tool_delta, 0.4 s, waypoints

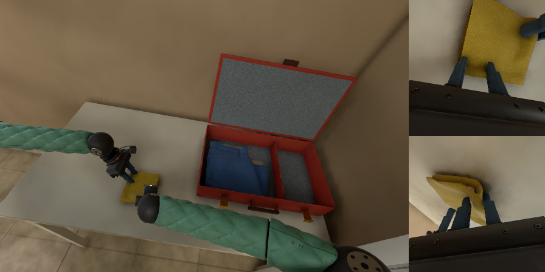R -146 768 295, -28 83 48, -4 49 -87, 24. L -222 770 385, 43 89 -14, -4 -14 -99, 35. Base. Camera 799, 9 76 64, 99 -12 0

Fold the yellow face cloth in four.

R470502513509535498500 L499500500500500500501 B500500500
